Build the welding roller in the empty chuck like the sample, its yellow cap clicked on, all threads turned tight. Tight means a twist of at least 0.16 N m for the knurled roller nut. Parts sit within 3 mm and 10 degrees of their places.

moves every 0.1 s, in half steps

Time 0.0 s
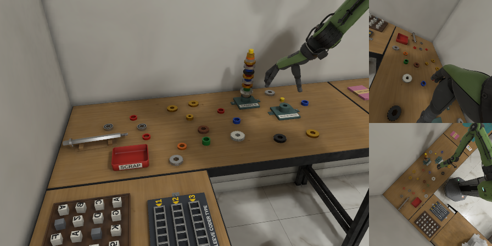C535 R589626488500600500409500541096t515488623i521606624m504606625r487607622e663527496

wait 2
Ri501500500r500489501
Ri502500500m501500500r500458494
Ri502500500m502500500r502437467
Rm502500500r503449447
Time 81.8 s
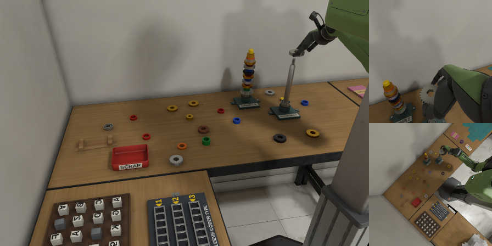C535 R610608526448581527546500589033t516516620i515583620m506545563r490543556e655593427

R497528510500498500500
R500532503
R501532502
R501532502
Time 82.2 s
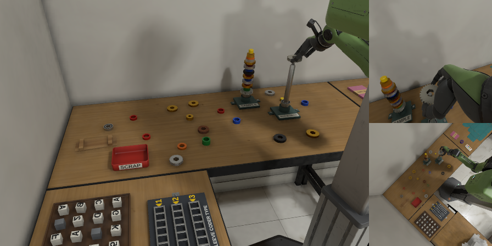C535 R610614527448581526545500589033t517516620i515583620m506545563r490543556e654594426

R500532500500498500500
R500532500
R500536500
R500546500500498500500
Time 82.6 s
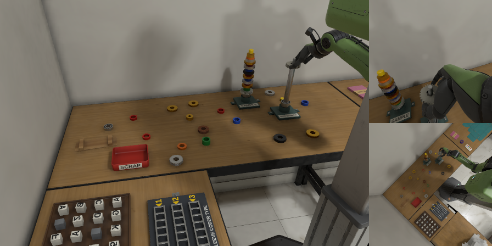C535 R609622527448581525544500590033t517516620i515583620m506545563r490543556e654594424

R500558500
R500566500500498500500
R502572499
R503576500500498500500
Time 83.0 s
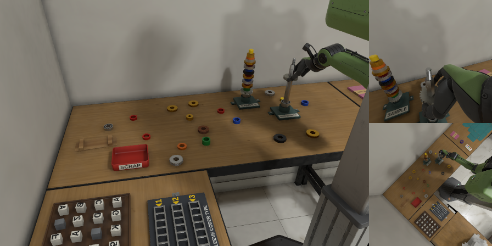C535 R609637526447581524542500591033t517516620i515583620m506545563r490543556e652594423

R501576502
R501574502
R500576500500500500500
R501572502500500500500
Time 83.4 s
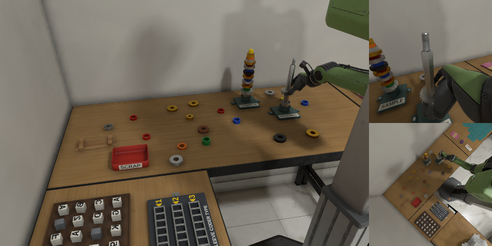C535 R609653526446581524541501591033t517516620i515583620m506545563r490543556e649595425

R501564502500500500500
R503550500
R502534499
R500516500
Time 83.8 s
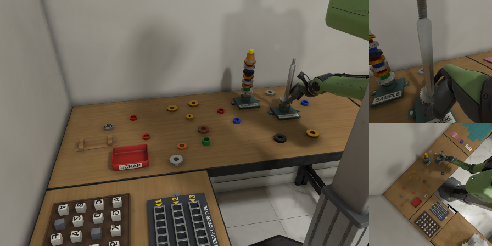C535 R610662526446581524541501591033t517516620i515583620m506545563r490543556e646595428

hold
hold
R501502502
Rt500505498i501490499
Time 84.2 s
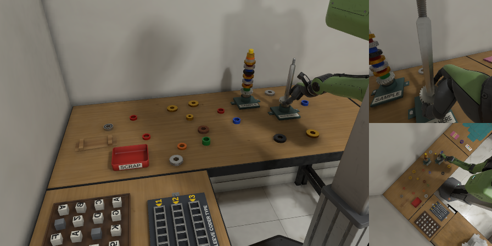C535 R610662526446581524541501591033t517516620i515583620m506545563r490543556e646595428

Rt499502500i500497500
Rt500500501i500501501
Rt499499502i500502504
hold
hold
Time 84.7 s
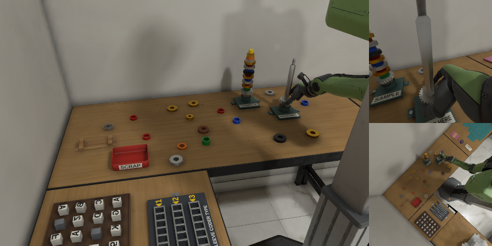C535 R610663526446581523541501591037t517514622i515586623m506545563r490543556e646595428

R503498498
R523494490500502500500
R543490477502504499500t500501499
R557496457t501501499
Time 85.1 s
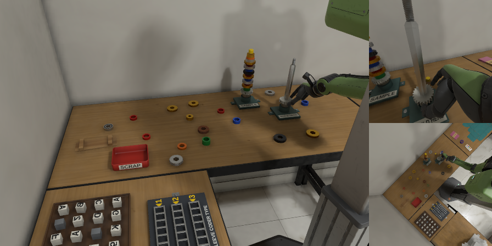C535 R616661523447581525542500591035t517515622i515586624m506545563r490543556e650594425

R557504437502498496500t501497500i500500495m500499511r500497510
R530512417502492496500t500499494i501491484
R493514408506486498500t499502485
R462504423510484497500i500498492
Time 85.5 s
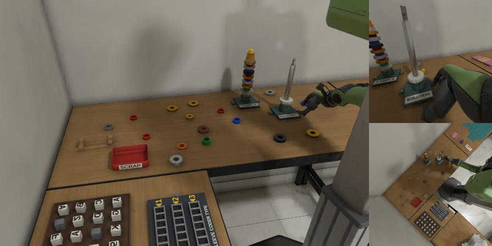C535 R620664506448582524536496593029t517516612i516577609m506544574r490540566e657592411

R445492447512484496500t498499494i499501499m500500501
R447484473510488497500t498500500i500496498m500499500
R459484489510492500500t500502499i501498499m500500501
R478490497t500503499i500499500m500500499
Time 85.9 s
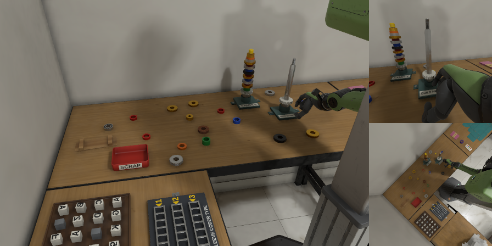C535 R610661501447581526528488595027t516517608i516575608m506543574r490540566e652592404

Rt501507497i501496499m500500497r500500497
Rt501511497i501490497
Rt500499499i500501500m500500501r500500501
hold
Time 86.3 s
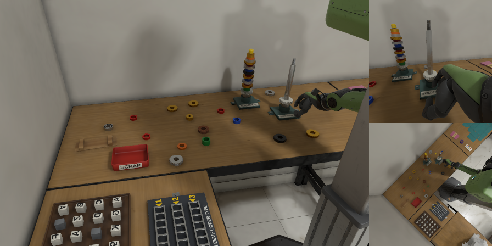C535 R610661501446580526528488595020t516522606i517572607m506543573r490540565e652592404

hold
hold
R497500500
hold
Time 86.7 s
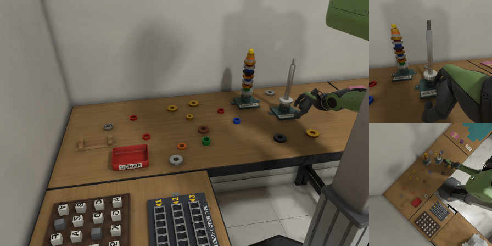C535 R610661501446580526528488595027t516518606i516576608m506544574r490540566e651592404

hold
hold
B500500502
B500500511
B500500523
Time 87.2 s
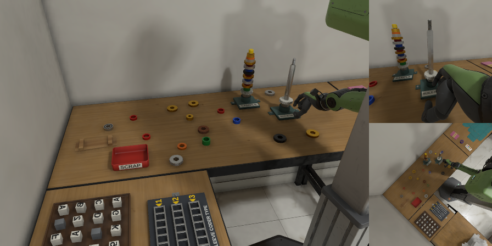C535 R608661501446580525527488595027t516518606i516576608m506544574r490540566e651592404

B500500536
B500500547
R497500500 B500500557
R497500500502498499500 B500500565
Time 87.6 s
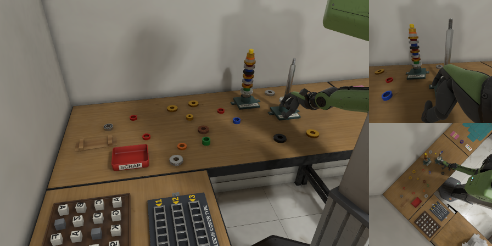C535 R596661501444580519517488598027t516518606i516576608m506544574r490540566e649592410

B500500571
B500500576
B500500579
B500500579
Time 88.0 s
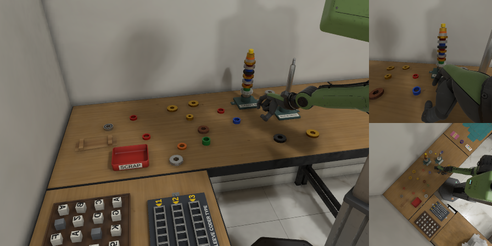C535 R570661496441581505492488599027t516518606i516576608m506544574r490540566e643592420

B500500577
B500500574
B500500569
B500500562
